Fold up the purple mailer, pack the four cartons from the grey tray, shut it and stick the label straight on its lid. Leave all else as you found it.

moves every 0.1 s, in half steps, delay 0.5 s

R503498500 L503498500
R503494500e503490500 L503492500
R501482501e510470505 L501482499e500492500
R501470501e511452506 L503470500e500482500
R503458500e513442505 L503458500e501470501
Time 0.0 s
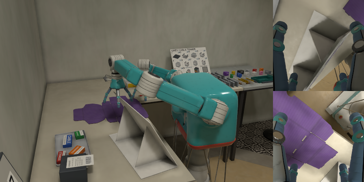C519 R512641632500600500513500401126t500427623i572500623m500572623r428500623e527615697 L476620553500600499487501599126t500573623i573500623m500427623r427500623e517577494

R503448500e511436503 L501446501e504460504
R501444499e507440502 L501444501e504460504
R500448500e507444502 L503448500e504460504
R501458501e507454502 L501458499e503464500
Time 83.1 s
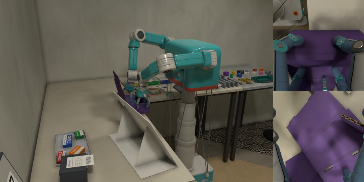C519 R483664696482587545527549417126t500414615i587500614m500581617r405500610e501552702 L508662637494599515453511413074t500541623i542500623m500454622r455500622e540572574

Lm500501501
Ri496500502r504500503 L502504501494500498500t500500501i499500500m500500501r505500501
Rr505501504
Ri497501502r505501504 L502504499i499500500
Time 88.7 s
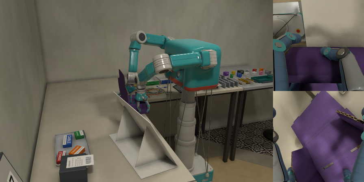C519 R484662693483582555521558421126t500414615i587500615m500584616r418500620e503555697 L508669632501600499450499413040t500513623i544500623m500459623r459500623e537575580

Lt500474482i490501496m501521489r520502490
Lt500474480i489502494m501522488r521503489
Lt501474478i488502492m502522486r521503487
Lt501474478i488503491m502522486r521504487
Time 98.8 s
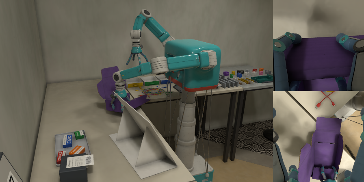C519 R499602707501600501532501405126t500414615i586500615m500587614r423500622e515522772 L475659619501600499403500476081t500547623i546500623m500453623r452500623e534580587

L540410482500490500500t500496500i489502497m500512497r512502497e525430447
L556410478502474501500t500507503i502502502m500500502r499502502e532418443
L563422482502452501500t500511503i508502503m500493503r493502503e535430447
L561438488501442498500t500512502i511502502m500489503r489502503e537442456
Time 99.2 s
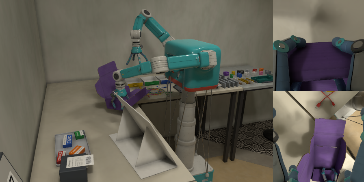C519 R499602707501600501532501405126t500414615i586500615m500587614r423500622e515522772 L475654619501600499403500476044t500530620i527500620m500472620r471500620e534577586

L556448491501438498500t500510501i511503502m500487503r488503502e532452467
L552454493500438500500t500508501i510503501m500488502r489503501
L552456493500438500500t500506501i507502501r491502501
L552458493501438498500t501500500i502502500m501498500r497502500
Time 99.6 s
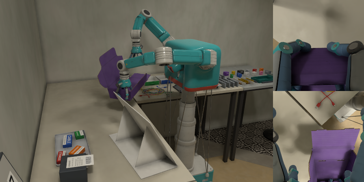C519 R499602707501600501532501405126t500414615i586500615m500587614r423500622e515521772 L485636615500600499410499457049t500533622i530500621m500470620r470500621e541561574

L552456493501438498500t500492499i490503499m501510498r510503498
L552456493500438500500t500480496i473503493m501527493r528503493e538454483
L551456495500440500500t500469490i458503483m501541483r542503483
L551456495500440500500t500477493i468503487m501530488r532503487
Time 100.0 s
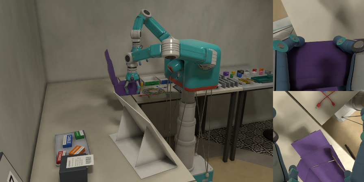C519 R499602707501600501532501405126t500414615i586500615m500587614r423500622e515521772 L497626613500600499440499420074t500544623i542500623m500457624r456500624e549551568

L552456493500438500500t500492498i486504495m501510499r510504498
L552456491500438500500t500505502i500504500m501494505r492504505
L552456493500438500500t500509503i507504502m501487507r485504506e546460490
L551456495500438500500t500511502i510504502m501482507r481504506
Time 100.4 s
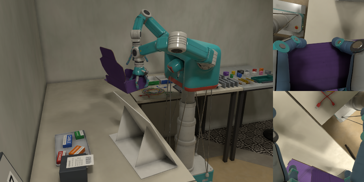C519 R499602707501600501532501405126t500414615i586500615m500587614r423500622e515522772 L507618612501600499477499403054t500536622i533500622m500468621r467500622e555544564

L552456493500440500500t500510501i511504502m501482505r481504504
L552456493500440500500t500508500i509503501m501485502r488503501
L550458493500440500500t500506500i507502500m501491500r494502499e552470493
L536470495500458500500t500499500i501502500m501500499r501502499
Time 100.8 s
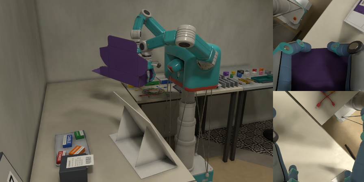C519 R499602707501600501532501405126t500414615i586500615m500587614r423500622e515522772 L519608610501600499530499405046t500533622i529500621m500474619r474500620e567533560

L516484500500482500500t500491499i490503498m501513498r513503498
Lt500479496i473503493m501530492r530503493
L498498499t500470490i460503483m501541483r542503483
Lt500480494i472503490m501527491r530503489
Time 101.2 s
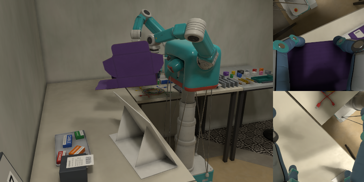C519 R499602707501600501532501405126t500414615i586500615m500587614r423500622e515522772 L530599608501600499570499428075t500544623i542500623m500456624r455500624e578526558

L502498501498500501500t500491497i485504495m501512498r510504497
Lt500502501i498504499m502495505r486504505
Lt500505501i501504500m502489506r481504505
Rt500502502i497500502m500497502r498500499 Lt500503501i501504500m503489506r484504504
